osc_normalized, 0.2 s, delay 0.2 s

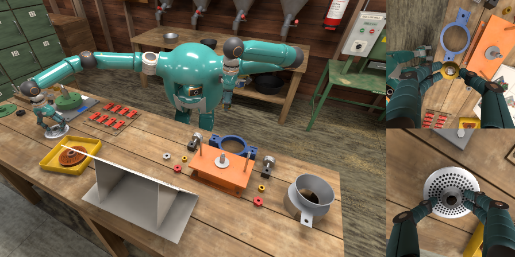R 490 -652 36, -1 0 -100, -27 96 1, 50, tips 0 -34 146, 12 33 146, -12 33 147. L 428 221 244, 0 0 -100, 100 0 0, 30, tips 0 25 145, 12 -23 147, -12 -22 146. Base. Camera 1150 212 726, -74 -14 -66, -18 98 -1

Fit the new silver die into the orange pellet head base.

[0.000, 0.000, 0.000, 0.000, 0.000, 0.000, 0.46, 0.000, 0.030, 0.000, 0.000, -0.022, 0.000, 0.000, -0.023, 0.000, 0.000, 0.000, 0.000, 0.000, 0.000, 0.000, 0.75, 0.000, 0.000, 0.000, 0.000, 0.000, 0.000, 0.000, 0.000, 0.000, 0.000, 0.000, 0.000]
